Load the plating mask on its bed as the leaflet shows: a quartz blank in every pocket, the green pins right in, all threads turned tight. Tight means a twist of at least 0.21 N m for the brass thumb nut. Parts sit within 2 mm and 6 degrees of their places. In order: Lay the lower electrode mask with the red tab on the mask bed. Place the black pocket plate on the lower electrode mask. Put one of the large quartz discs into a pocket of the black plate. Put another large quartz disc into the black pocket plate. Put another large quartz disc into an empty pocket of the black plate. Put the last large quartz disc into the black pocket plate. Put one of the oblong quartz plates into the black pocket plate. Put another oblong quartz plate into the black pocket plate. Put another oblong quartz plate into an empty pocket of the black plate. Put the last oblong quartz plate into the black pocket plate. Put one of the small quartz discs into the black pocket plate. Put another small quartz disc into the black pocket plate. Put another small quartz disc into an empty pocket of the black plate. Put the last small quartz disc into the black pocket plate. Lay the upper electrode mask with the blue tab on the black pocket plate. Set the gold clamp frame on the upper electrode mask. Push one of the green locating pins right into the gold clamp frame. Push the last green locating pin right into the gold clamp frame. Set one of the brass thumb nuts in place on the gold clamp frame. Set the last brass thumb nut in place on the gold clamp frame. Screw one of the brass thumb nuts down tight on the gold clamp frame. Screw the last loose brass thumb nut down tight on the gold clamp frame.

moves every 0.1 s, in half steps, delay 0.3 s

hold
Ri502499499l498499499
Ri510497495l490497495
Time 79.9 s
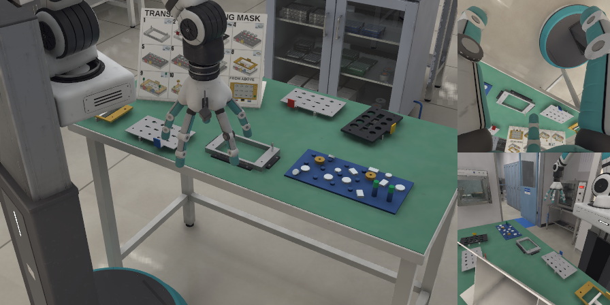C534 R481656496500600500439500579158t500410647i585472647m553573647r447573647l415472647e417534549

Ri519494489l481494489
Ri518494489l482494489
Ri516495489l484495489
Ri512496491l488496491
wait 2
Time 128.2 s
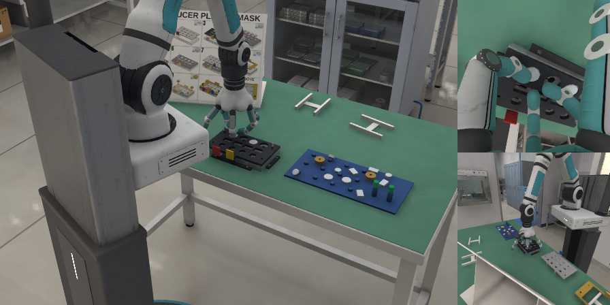C534 R499715602500600500553500415024t500480633i600467640m512517633r488516633l404469641e473561562

R590490429500432500500l495499496
R592494428498430499500l497499497
R593500426500428497500
R594502425500428497500i504499497
R594506425498428499500
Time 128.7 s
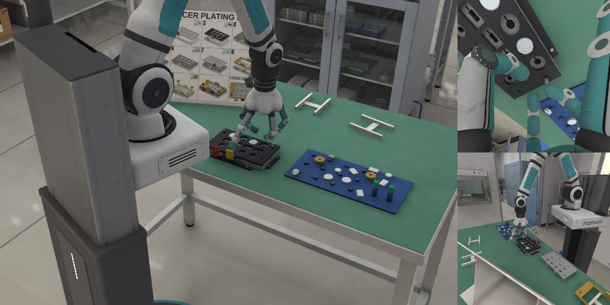C534 R522710584499600501591501459030t500477633i606465635m513518633r486518633l388464630e482561550

R593512426498428499500i504499497l499500500
R589520428498430499500i504499496
R582526433498436499500
R561532452500452497500i504499496
R536532473500472497500i503499498
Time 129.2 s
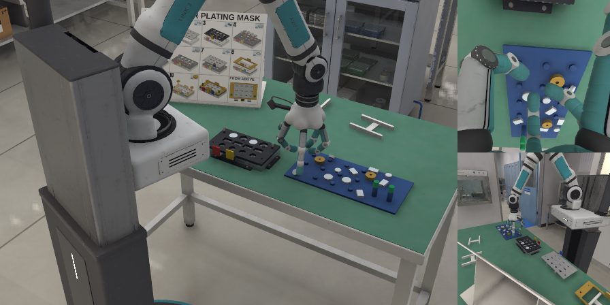C534 R548712565499600501597501526030t500477633i610464632m513518633r486518633l387463629e496566542

R516522487498486499500
Ri502499498
hold
Ri501500499
hold
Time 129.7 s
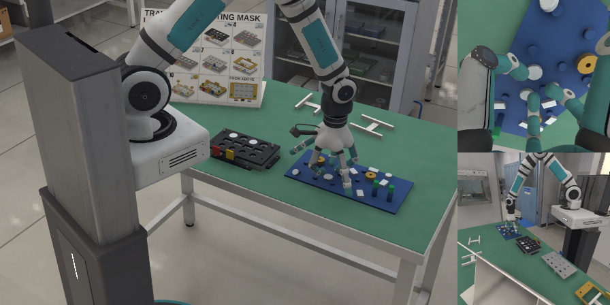C534 R560720555499600500584500555030t500477633i611464631m513518633r486518633l387464629e504573540

hold
R497498500
hold
hold
hold
R497512500
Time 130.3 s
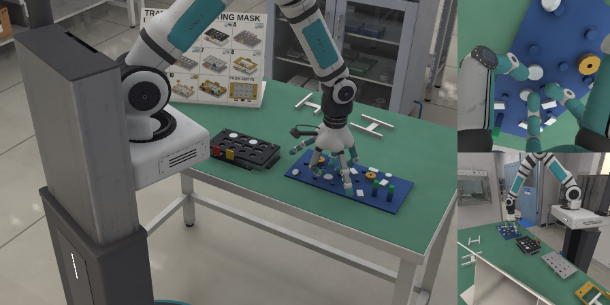C534 R559719555500600500584500555030t500477633i612464629m513518633r486518633l387464629e504572540

R497522500
R500524500
R500518500
R498510499
hold
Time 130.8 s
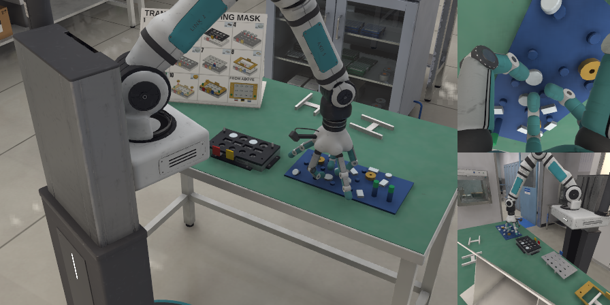C534 R559723556500600500584500554030t500477633i612464629m513518633r486518633l387464629e506575541

hold
hold
Rt500504500m498497500r503497500
Rt500506500m497496500r504495500
Rm497496499r504495499
Rt500505499m497495499r503495499
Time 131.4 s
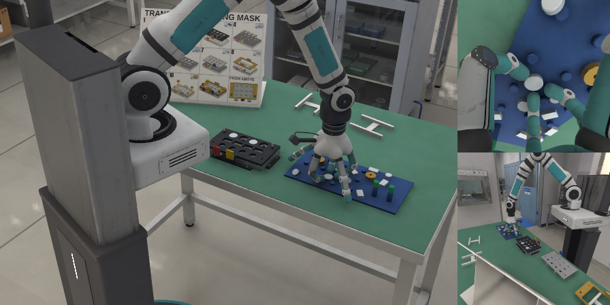C534 R559725556500600500584500554028t500478633i612464629m513518633r487518633l387464629e507576541

Rt500500499m497496500r500499500
Rt500501499m499499499r501499499
Rt500504497i497501503m498498497r502498497l502500502
Ri494502505m499499498r502498498l505501505
Rt500503498i494502505l506502505
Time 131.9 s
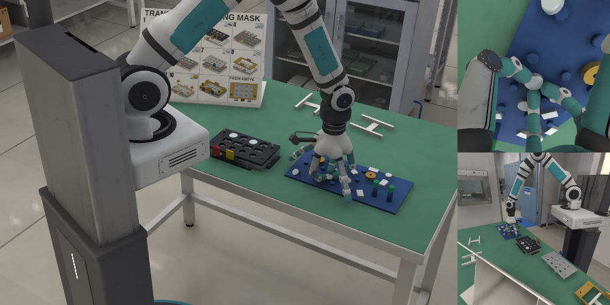C534 R559725556500600500584500554019t500482633i612464629m510514633r490514633l387464629e507576541

Ri494502505l505502504
Ri494502505l505502504
Ri494502505l506502504
hold
R498494499i498501501l505501503
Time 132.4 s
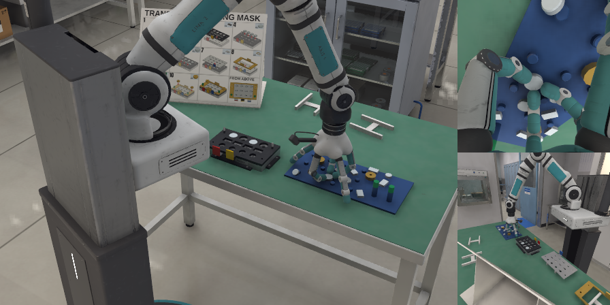C534 R559725556500600500584500554019t500482633i605466636m510514633r490514633l394466635e507576541

R498484499i499500500m499498498l503501502
R493468502500502500500
R484454510500504500500i498501501
R463452529500508500500
R434456551500514500500t500503498i497501502l501500501
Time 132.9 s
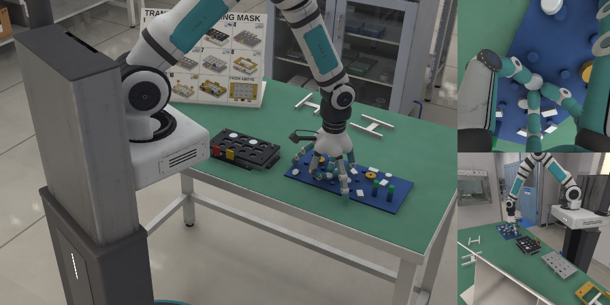C534 R559721556500600500584500554019t500482633i601467638m510514632r490514633l401468639e505573541

R414466566500518500500
R407476571500520500500i498500501r502497498l502501501
R406486572502522501500t500504498i498501501m499497498r502496498l503501501
R406492572502522501500i497501502l503501502
R406498572502522501500i497501502l502501502
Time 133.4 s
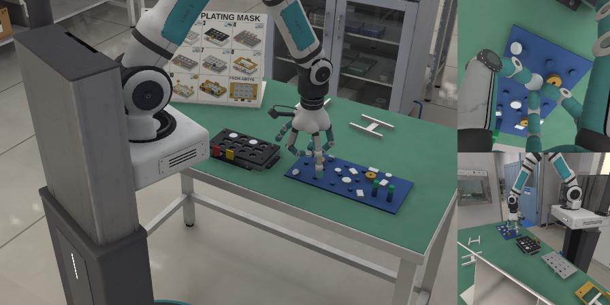C534 R541711570500600499591500542019t500482633i598468640m510514632r490514633l402468640e490564546

R404502574502522501500l502501501
R406508572502520501500
R408516569502520501500
R425524555502516501500
R453530534502510501500
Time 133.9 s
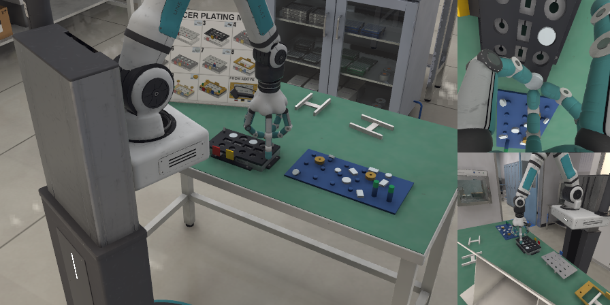C534 R515711590500600500597500523019t500482633i595469642m511514632r490514633l406470643e478561555

R479526516502506501500
R493512505
hold
hold
hold
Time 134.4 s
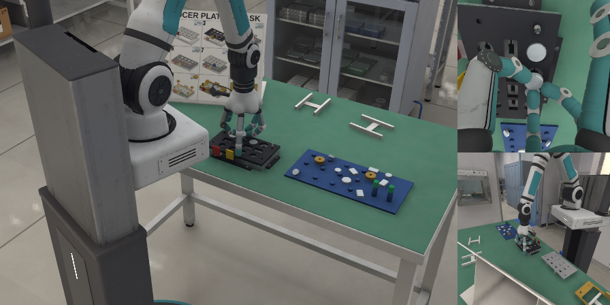C534 R504718599500600500599500513019t500482633i594469643m511514632r490514633l406470642e476564563

hold
hold
R503498497
hold
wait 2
R500510497t500504497i499500500m498498499r503498497l501500501
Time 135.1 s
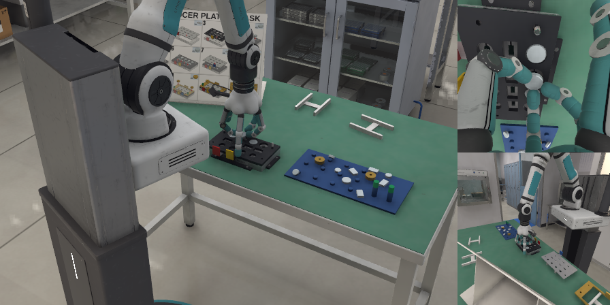C534 R504717599500600500599500514019t500482633i594469643m511514632r490514633l406470642e476564563

R500518497
R500512500
hold
hold
Rt500503498m498498498r502497498l502501501
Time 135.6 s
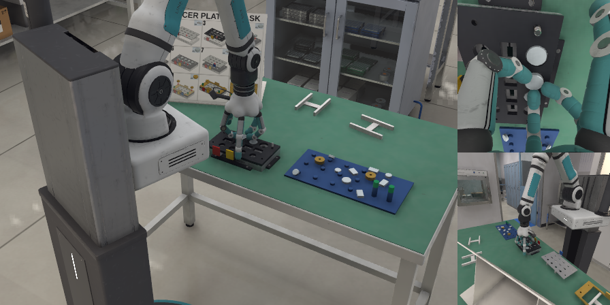C534 R504720599500600500599500513019t500483633i593470643m511514633r490514633l404468642e477565565

Rt500502499i501500500m499499499r501498499l500501500
R500498497t500501500r500499500l500501500
Rt500499500i499500500m501500500r500501500l500500501
R500496497i499500500m501501500l501500500
R501492496t500498500r499502500l501500500
R506480492500504500500t500498500i502500499m501502500l500500499
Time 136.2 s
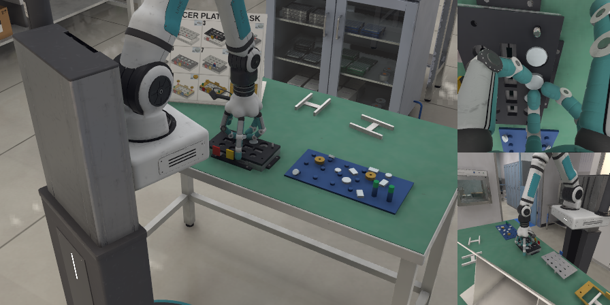C534 R504720600500600500599500513019t500483633i594469642m511514633r490514633l404469642e477565565

R516466487500512500500t500496500i503499499m502503500r497503500l497499499
R544462466500534500500i509497495m502503500l491497495
R572468445500554500500i511496493l488496492
R589476434500566500500i512496491
R596484429500572500500i511497492l494498495
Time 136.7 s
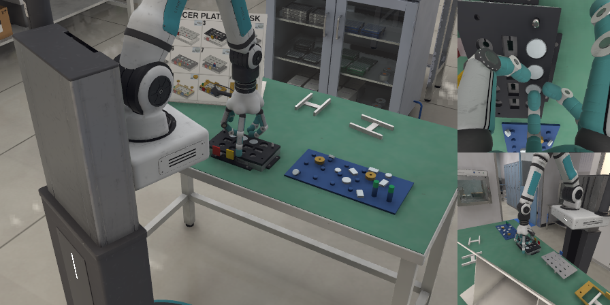C534 R507715598500600500600500506026t500479633i596469642m513516633r488517633l402468641e477562559

R597490427498574499500i508498494l496499496
R599494429498574499500l496499496
R597498427498574499500
R598502426498572499500i501500499l498499498
R597508427498572499500l495499496
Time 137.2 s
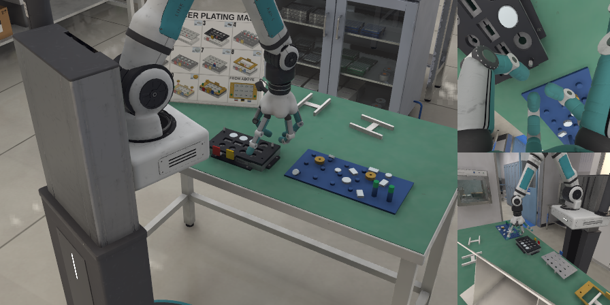C534 R532710580499600500583501444029t500478633i612464630m514518633r487518633l392465633e487562548

R597512430498572499500
R593518432498570499500i501499498l496499496
R585526436500566497500l497499497
R563532453500548497500i503499497l497499497
R536532473498528499500l497499497
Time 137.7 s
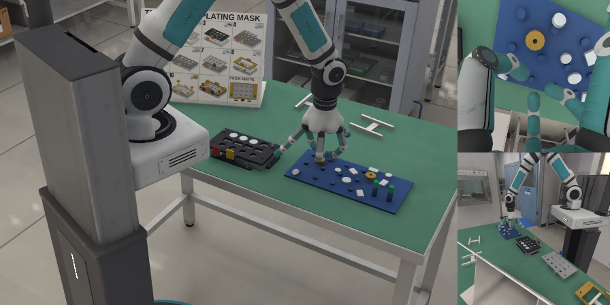C534 R559712560499600500528500404029t500478633i611464631m514518633r487518633l390464632e501570540

R515520489498512499500l496499496
Ri503499497l497499497
Ri502499498
hold
Ri501499499
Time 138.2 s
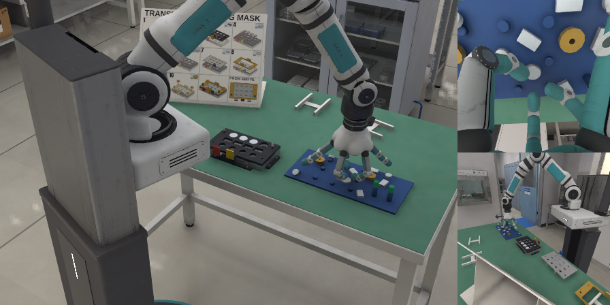C534 R571720551499600500496500400029t500478633i612464630m514518633r487518633l389464631e509577538

hold
hold
R497498500
hold
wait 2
R497510500
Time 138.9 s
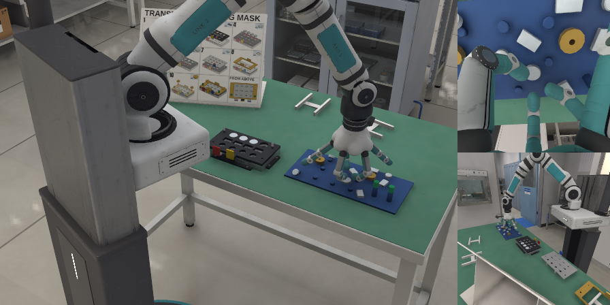C534 R571719552500600500496500400029t500478633i613463629m514518633r487518633l389464631e509577538

R497522500
R499526502
R498520499
R498510499
hold
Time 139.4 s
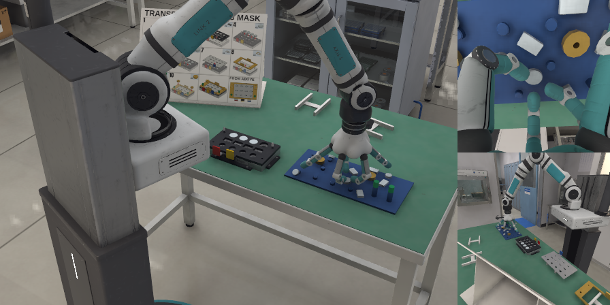C534 R571723552500600500496500400029t500478633i613463629m514518633r487518633l389464631e511579538

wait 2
Rt500504500m497497500r502497500l499499498
Rt500506500m496496500r503496500
Rm497496500r503496500
Rt500505500m497495500r503496500
Rt500501499m499499499r500499499
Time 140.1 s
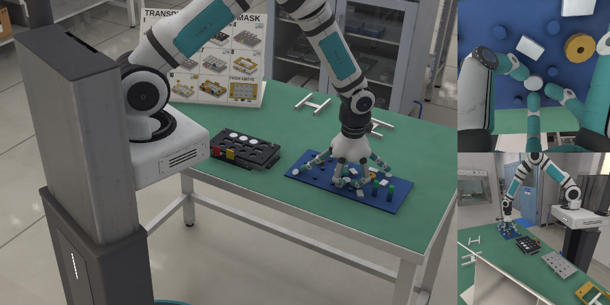C534 R571725552500600500496500400026t500480633i613463629m512517633r488517633l390464631e512580539

Rt500503498i498501501m498498498r501498498l497499497
Rt500504497i495502505m498497497r502497497l500501500
Ri494502505l503501502
Ri494502505l504501503
Ri493502506l502501502
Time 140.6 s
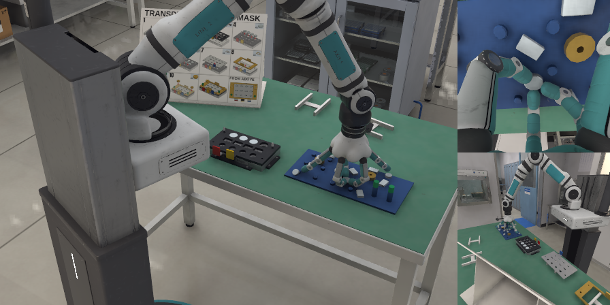C534 R571725552500600500496500400019t500483633i611464630m510514633r489515633l392465633e512580539

hold
hold
Ri499500500l501500500
hold
hold
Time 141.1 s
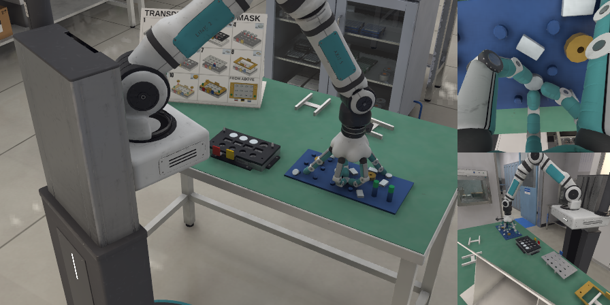C534 R571725552500600500496500400019t500483633i603466638m510514633r489515633l397467638e512580539

hold
hold
R498500499500500500500
hold
hold
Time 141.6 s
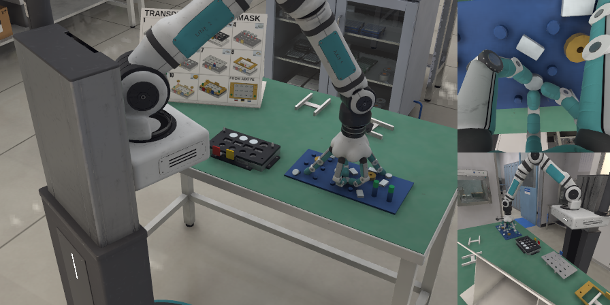C534 R571725552500600500496500400019t500483633i601467639m510514633r489514633l399467639e511580538

hold
hold
R498490499
R497478500
R491462505500502500500
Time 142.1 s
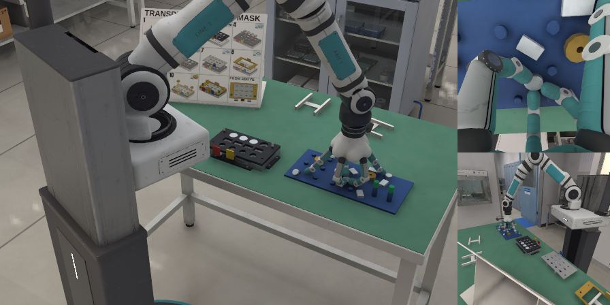C534 R571724552500600500496500400019t500483633i600467640m510514633r489514633l400468640e511580538

R477452515500506500500
R452450533500514500500
R426456551500520500500
R412464562500524500500
R408474566500526500500
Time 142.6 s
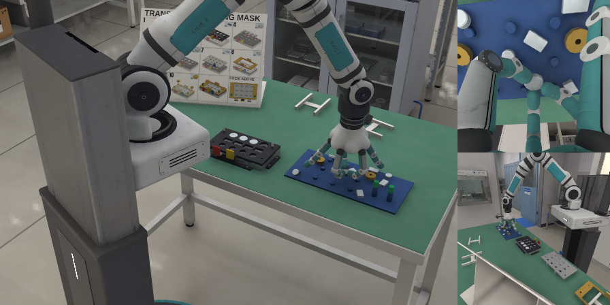C534 R567716554500600500493500400019t500483633i598468641m510514633r489514633l402468641e504572539

R408484566500526500500
R406490565502526501500
R405498567502528501500
R406506565502528501500
R412516562500526503500
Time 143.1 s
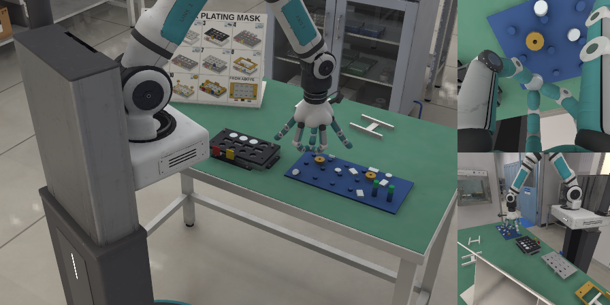C534 R543709572501600500470500405019t500483633i598468641m510514633r489514633l402468641e488563546

R421526554500522503500
R446534536502514501500
R473536517502508501500
R492522504
R498506499
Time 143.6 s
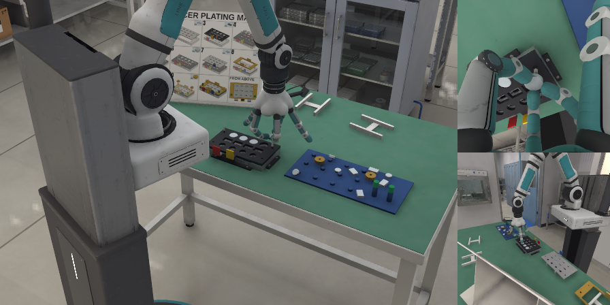C534 R520713589500600499449499414019t500483633i598468641m510514633r489514633l402468641e482563556

hold
hold
hold
Rt500504497i504499497m497498498r503498498
R501498496
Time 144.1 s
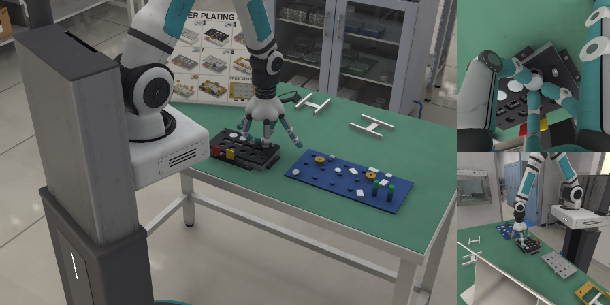C534 R518717590500600500447500415019t500483633i598468641m510514633r489514633l402468641e483564558

hold
hold
hold
R501510498
R503518500
R503514500
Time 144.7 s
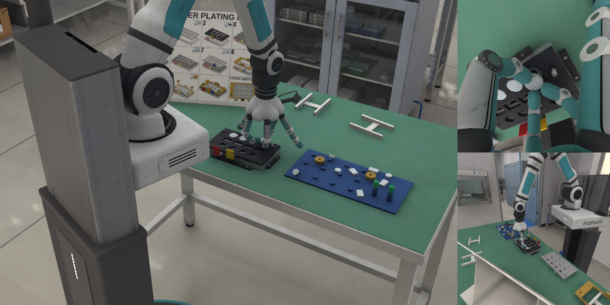C534 R518717590500600500447500415019t500483633i597468642m510515633r490515633l402468641e483564558

R501502498501500498500
Rm499497497r502496497
hold
Rt500503498m499498498r501497498l496499497
Rt500501499i501500499m499499500r500499499l499500499
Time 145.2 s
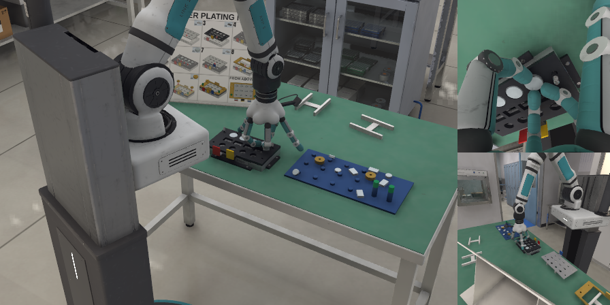C534 R519720590500600500447500415019t500483633i597468642m510515633r490515633l402468641e485566560

R500496497t500499500i501500500m500500501r500501500l499500500
Rm500501501
R500492497t500499500m501502500r499502500
R502478494t500496500i508497494m503503500r497503500l492497494
R510462488500498500500t500494500i509497493m504504500r496504500l491497493
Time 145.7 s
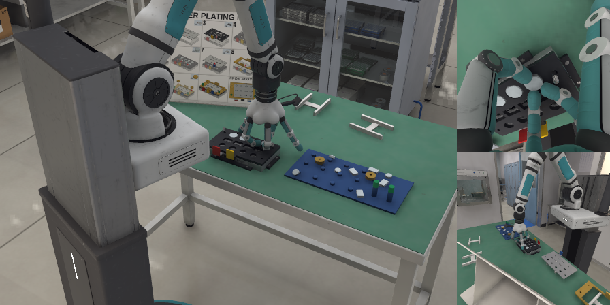C534 R519720590500600500447500415020t500483633i597469642m510515633r490515633l403469642e485566559

R534454466500490500500i508497494m503503500r497502500l492497494
R559456445500484500500i509497493r499501500l492497493
R576468428500480500500i507498494l493498494
R585480420500478500500
R588490417500478500500i504499497
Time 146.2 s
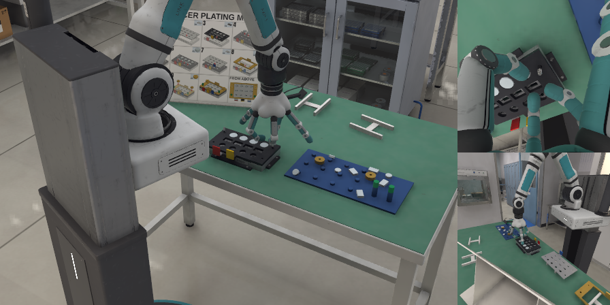C534 R526711584500600500453500412031t500477633i608465634m513519633r486519633l392465634e483561551

R588496417498478499500l497499497
R588502417498478499500
R586506418498476499500
R586512418498476499500l498499498
R585516420498478499500
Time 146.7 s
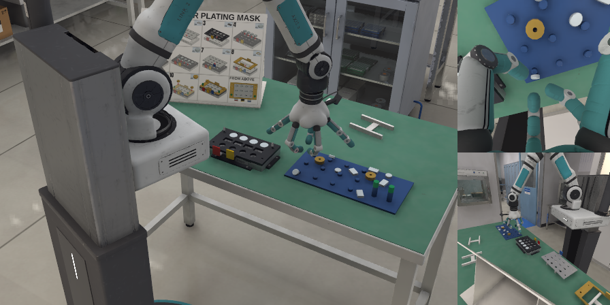C534 R550708562500600501472501404031t500476633i612464630m513519633r486519633l389464631e493564541

R581524422498480499500
R575532429498480499500
R554536448498486499500
R530534470501492498500
R510520488
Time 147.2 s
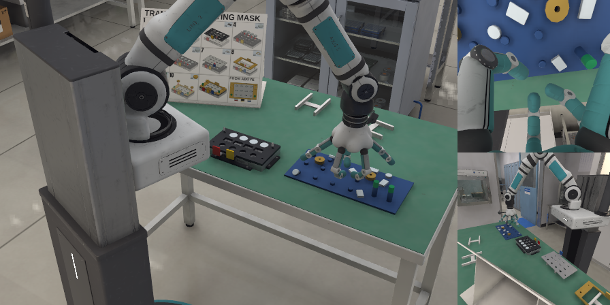C534 R573714541499600500493500400031t500476633i613463629m513519633r486519633l387463629e507574532

hold
R499498502498500499500
hold
hold
hold
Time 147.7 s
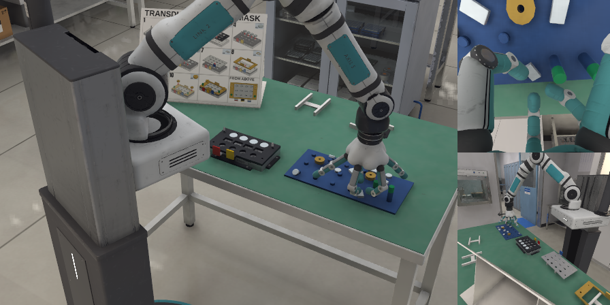C534 R577719537500600500496500400031t500476633i613463629m513519633r486519633l387463629e512579530

hold
R497496500
hold
R497498500
hold
R497498500
hold
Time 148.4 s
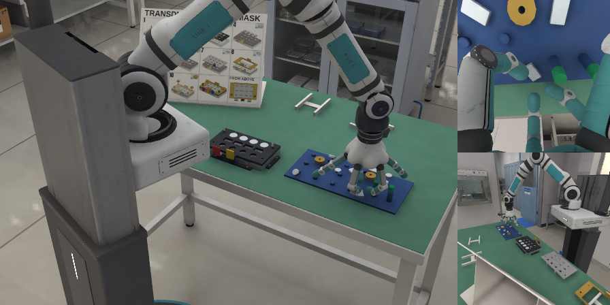C534 R577719537500600500496500400031t500476633i613463629m513519633r486519633l387463629e512578530

R497504500
R496518499
R497524497
R498522499500502500500
R498516499
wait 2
